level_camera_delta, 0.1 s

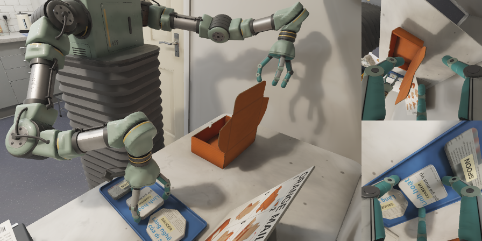R -107 513 442, 0 100 0, 26 0 97, 98, tips 0 -60 147, 48 28 147, -48 28 147. L 350 284 805, -23 94 -25, 92 29 24, 85, tips 0 56 147, 43 -25 147, -40 -23 146. Base. Camera 538, -1 49 87, 100 1 0

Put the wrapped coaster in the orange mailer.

R500506500500500500513t500497499i507504499m491504499 L500500499500500500481t500492500i490506500m510506500 B500500500
